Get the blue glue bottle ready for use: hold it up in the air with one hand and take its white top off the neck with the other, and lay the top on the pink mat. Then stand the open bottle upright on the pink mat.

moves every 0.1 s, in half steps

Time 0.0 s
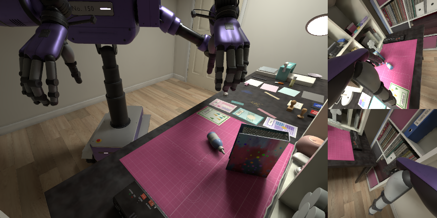C533 R398569393500600500498500400168t526482716i537682718m507683719r478684713l451681680e277504428 L558562414500600500502500600168t526518716i537318718m507317719r478316713l451319680e591554546

R499498503 L500498504
L499498503
R499500503
R496502505503502501500
R495506507504504500500e494504501
R493508508506504499500e494500501
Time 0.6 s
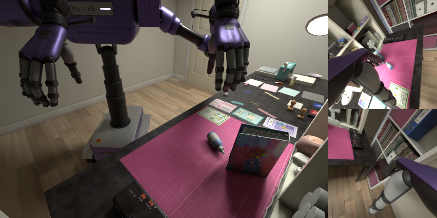C533 R397570393500600502496502400168t526482716i537682718m507683719r478684713l451681680e277504428 L558562414500600500502500600168t526518716i537318718m507317719r478316713l451319680e591554546

R492510509509504500500e494500501
R488514511512506500500e494502501
R486514512512508500500e494498501
R484516516513510499500e492496502
R482516517515512498500e492494502
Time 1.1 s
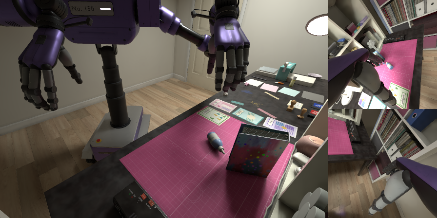C533 R393575397501599514488514402168t526481716i537682718m507683719r478684713l451681680e275501428 L559562414500600500502500600168t526518716i537318718m507317719r478316713l451319680e591554546

R480516518516512500500e492494502
R477518520519512501500e492494502
R478516522521514500500e492490502
R477514524522518499500e492490502
R478512526522520499500e492488502
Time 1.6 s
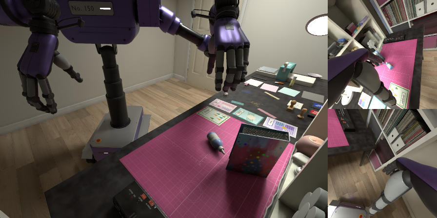C533 R388580404506594532474533409168t526481716i537682718m507683719r478684713l451681680e272497429 L558562414500600500502500600168t526518716i537318718m507317719r478316713l451319680e591554546

R477510529522520499500e492486502
R480508530525522500500e492486502
R487506530526526497500e497484502
R495502532528530496500e498490501
R506504536527534494500e504490500
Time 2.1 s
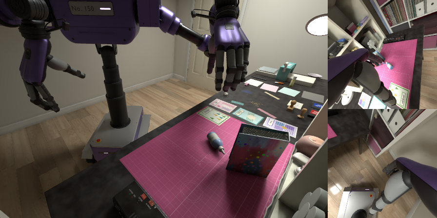C533 R385582414521583551454555430168t526481716i537682718m507683719r478684713l451681680e268492430 L558562415500600500502500600168t526518716i537318718m507317719r478316713l451319680e591554546

R521504537528538493500e506492499
R533500534530544492500e514492497
R539502533530548492500e516498496
R545496527530552492500e516498496
R548492524531556494500e516498496
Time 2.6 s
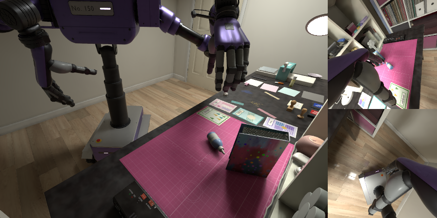C533 R397581422553565555436573475168t526481716i537682718m507683719r478684713l451681680e268488431 L558562414500600500502500600168t526518716i537318718m507317719r478316713l451319680e591554546

R550490515533558497500e518504495
R551486508536558498500e518506495
R548484500537558500500e516502496
R548480491538560502500e518502495 Le510478485
R547480485539562503500e518504495
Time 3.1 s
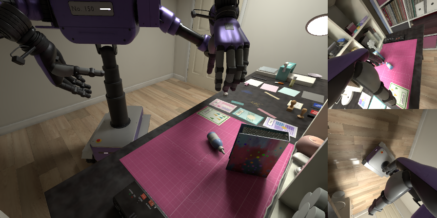C533 R413577421580549535440569541168t526481716i537682718m507683719r478684713l451681680e270485431 L558562415500600500502500600168t526518716i537318718m507317719r478316713l451319680e591554546

R546476476539562503500e516504496 Le509478488
R541476470540560505500e517506493
R537476463542560506500e515510494
R535476455542560506500e515512494 Le509478488
R532476450542558506500e515512494 Le509476488
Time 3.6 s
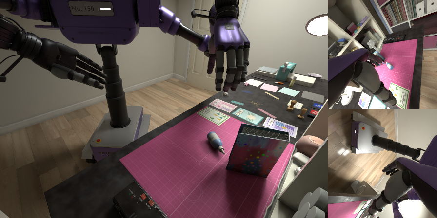C533 R424570409587549502477537590168t526481716i537682718m507683719r478684713l451681680e271481431 L559562414500600500502500600168t526518716i537318718m507317719r478316713l451319680e591554546

R526478449545556507500e517514493 Le509480488
R523478443544556505500e515516494
R520478438544556505500e511512496
R515478437543554503500e511514496 Le509478483
R511476434543552503500e511512496
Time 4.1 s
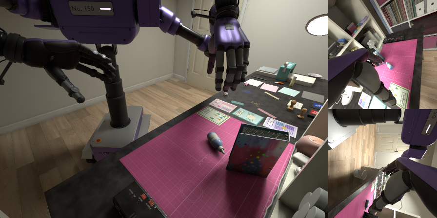C533 R429565391578560482528493596168t526481716i537682718m507683719r478684713l451681680e273478431 L558562414500600500502500600168t526518716i537318718m507317719r478316713l451319680e591554546

R508480433542550502500e512520493
R506480433541548500500e510518494
R501478433541546500500e509518495
R497480437538544499500e509516495
R497482437536542498500e509518495
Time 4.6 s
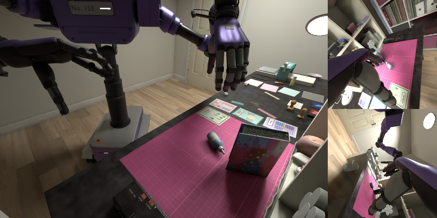C533 R430561372567571478565458564168t526481716i537682718m507683719r478684713l451681680e274476431 L558562414500600500502500600168t526518716i537318718m507317719r478316713l451319680e591554546

R495484438535540497500e512518493
R493482439532536496500e515516494
R491480443529534495500e513514495
R490488450529532495500e515516494
R492484449527530494500e513516495
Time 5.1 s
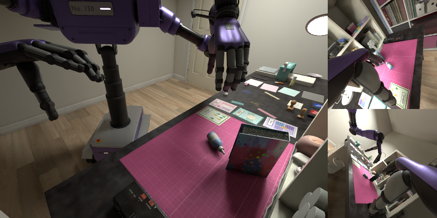C533 R427558355562576483578441522168t526481716i537682718m507683719r478684713l451681680e275474431 L559562414500600500502500600168t526518716i537318718m507317719r478316713l451319680e591554546

R489486456523526496500
R490486462520524495500
R489488465519522496500
R490490469516518496500e519514494
R492492474511516496500e520518491
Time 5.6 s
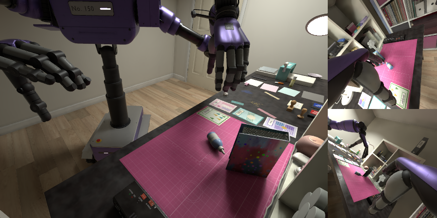C533 R424555344562577487577437493168t526481716i537682718m507683719r478684713l451681680e275473431 L558562414500600500502500600168t526518716i537318718m507317719r478316713l451319680e591554546

R495492482510512497500
R496494489506510499500
R498494492503508498500
R498496497
hold
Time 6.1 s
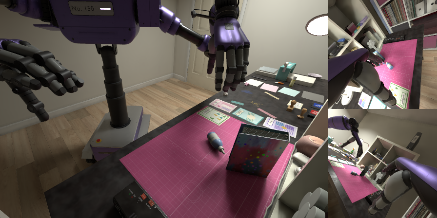C533 R423554341563577488575436485168t526481716i537682718m507683719r478684713l451681680e274473432 L558562414500600500502500600168t526518716i537318718m507317719r478316713l451319680e591554546

hold
hold
R500498504500500500500
hold
Rt507504502i501505498m500501500
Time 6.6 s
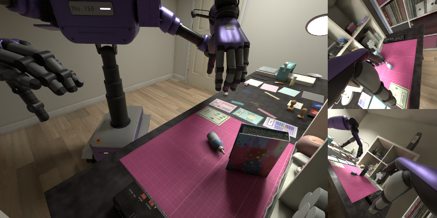C533 R423554341563577488575436485168t527482716i537683718m507683719r478684713l451681680e274473432 L558562414500600500502500600168t526518716i537318718m507317719r478316713l451319680e591554546

Rt545530504i505517493m500517498r499506499l499501500
Rt589588486i513544475m501540491r495528490l493508495
Rt586636450i520565452m502573466r489552474l482516489
Rt541629436i516550459m503566459r486552467l475526477
Rt501580453m502535473r489533473l476525474
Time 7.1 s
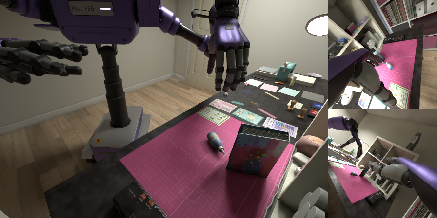C533 R424554341563576488575436485097t629634664i558749672m510766681r464743682l429701665e274474431 L558562414500600500502500600168t526518716i537318718m507317719r478316713l451319680e591554546

Rt494527482i503508489m501514485r493520478l482515482
Rt493510495i502505492m500507492r497513485
Rt497505497l495506491
Rl498506492
Ri500501500 Li501500500r500502500
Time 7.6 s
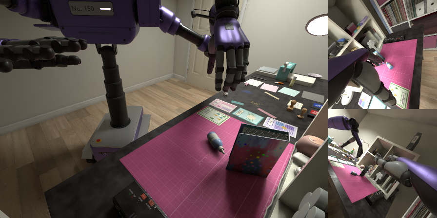C533 R423554341563577488575436485086t621653652i560755662m510775671r460759663l414716644e274474432 L558562414500600500502500600168t526518716i537318718m507317719r478316713l451319680e591554546

Li502500500m501500500r500531501l501510505
Li503500500m503500500r501583481l505554510
Li503499500m503500500r504604429l511602479
Lm503500500r503568414l511594429
Lr502522434l507545420
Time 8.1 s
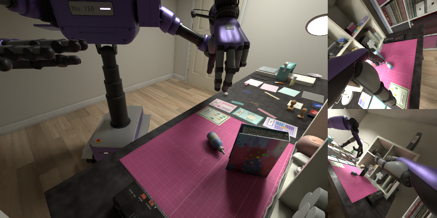C533 R423554341563577488576436485085t621653652i560755664m510775671r460759663l414717643e274473432 L559562414500600500502500600168t526519716i541317718m511317719r482430632l463434634e591554546

Lr501501474l501506457
Lr501500491l500496488
Lt500497501i501506501m500503500l501498494
L498500497500490500500t500489501i501515501m500512500r500500498
L499504489500480500500t500489501i500514500m500512500
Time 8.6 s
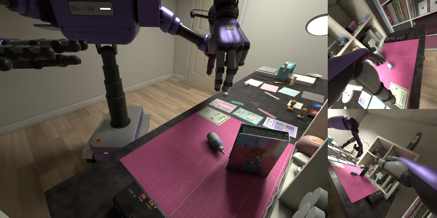C533 R424554341563577488575436485085t621653652i560755664m510775671r460759663l414717643e274473432 L558562414500600501496499600157t526510718i542330720m511326719r483430616l463431604e591554546

L497506483500472500500t500488500i500511500m500512500
L495508480497468499500t500488500i500512500m500512500
L494510481497466499500t500487500i500513500m500512500
L494510481497466499500t500487500i500512500m500512500
L495510480497466499500t500488500i500512500m500512500
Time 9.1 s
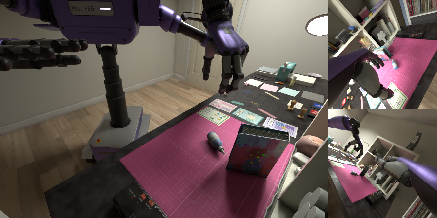C533 R423554341563577487575436485085t621653652i560755664m510775671r460759663l414717643e274473432 L558565407500600501464499593117t526490718i541349719m511345719r483430616l463431604e595545540

L495510480497468499500t500489500i500512500m500512500
L497508483497472499500t500489500i500512500m500512500
L498508488498474501500t500490500i500512500m500512500e516430459
L502508492498476501500t500490500i500512500m500512500e512438461
L508508493497480499500t500490500i500505500m500512500e502470458
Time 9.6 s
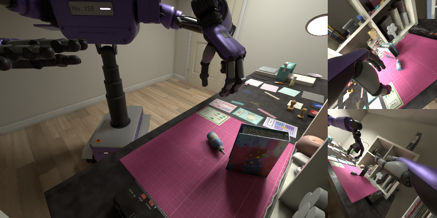C533 R423554341563577487575436485085t621654652i560755664m510775671r460759663l414717643e274473432 L557568402501600502440499580080t527473718i541369719m511365719r483430616l463431604e599528532

L505506493497482502500t500490500i500504500m500505500e491508455
L499506489497484502500t500499500i500501500m500501500e481540446
L497506486497480502500t500496499i500506499m500504499r500499498l500500498e471566432
L495512482498474501500t500497500i500501500m500503500r500499500l500501500
L496514477500468500500t500492499i500503499m500503499r500500498l501500499e455574404
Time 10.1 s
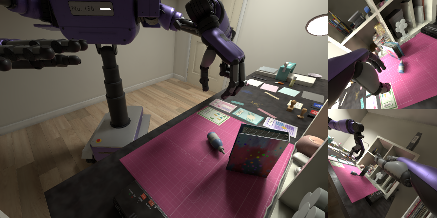C533 R423554341563577487575436485085t621654652i560755664m510775671r460759663l414717643e274474432 L557571397500600500424499565066t527465717i541373719m511372719r483429615l462432604e596534521

L496516477500466500500t500499501i500498501m500500501r500500501l501500501e455554404
L494514478499470498500t500497500i500501500m500502500r500500499l501500500e462534416
L495514482499476498500t500502501i500498501m500499501r500500501l500500501e470518430
L497510483500480500500i500499500m500499500e481492442
L497510486498480501500e490470450
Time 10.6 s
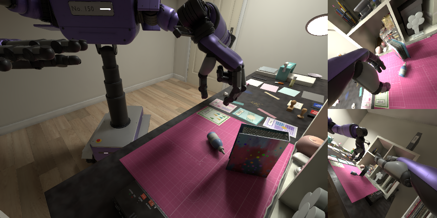C533 R424554341563577487575436485085t621654652i560755664m510775671r460759663l414717643e274473432 L556575391500600501409500542066t527464718i541372720m511372719r483429615l462432604e590537505

L499508487498480501500e495458455
L499510489498482501500e494458457
L500508488499484503500e493458458
L499510487499482503500e488464454
L499510487499482503500e484466452
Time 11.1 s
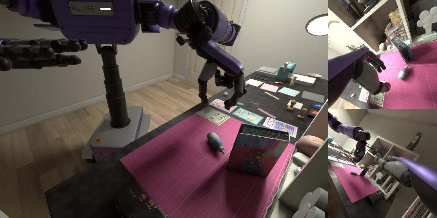C533 R423554341563577488575436485085t621654652i560755664m510775671r460759663l414717643e274473432 L556579387501600501403500523067t527464718i541372719m511372719r483429615l462432604e590524496

L498512485498482501500e481470449
L499514482498478501500e479470446
L500520479499474503500e472470438
L500526472498470501500e465472430
L500532468500468500500e457482423
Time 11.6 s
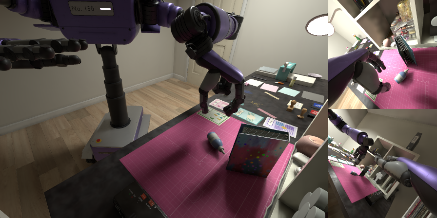C533 R424554341563577487575436485085t621654652i560755664m510775671r460759663l414717643e274473432 L556585380500600500400500498067t527464718i541372719m511372719r483429615l462432604e587514485

L499542466500468500500e451492422
L502556462500474500500e448500424
L502564462499480498500e451508433
L502558471497490499500
R499500503 L502542483
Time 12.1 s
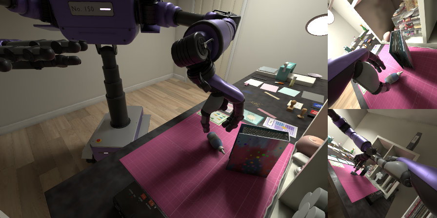C533 R423554341563577487575436485085t621654652i560755664m510775671r460759663l414717643e274474432 L556601371499600502403500477067t527464718i541372719m511372719r483429615l462432604e577513471

L501520493
hold
L499498503
L500498504497500499500
L499500503
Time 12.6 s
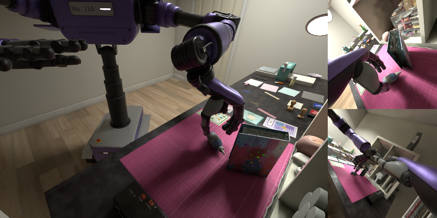C533 R423554341563577488576436485085t621654652i560755664m510775671r460759663l414717643e274473432 L557602370500600500403500478067t527464718i541372719m511372719r483429615l462432604e577515471

hold
hold
hold
L500496504
hold
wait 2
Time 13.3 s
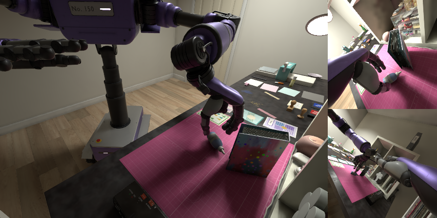C533 R423554341563577488575436485085t621654652i560755664m510775671r460759663l414717643e274473432 L557602370500600500402500478067t527464718i541372719m511372719r483429615l462432604e577515471

hold
L499524503
L499546503
L499556503
L501546502
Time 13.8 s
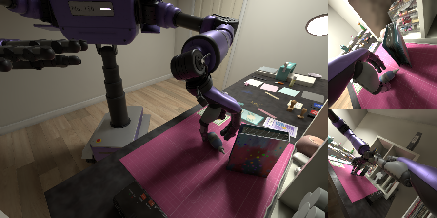C533 R424554341563577488576436485085t621654652i560755664m510775671r460759663l414717643e274474432 L557612370500600501403500478067t527464718i541372719m511372719r483429615l462432604e576518470

L499530503e479514480
L500520504
L499510503
L499504503
hold
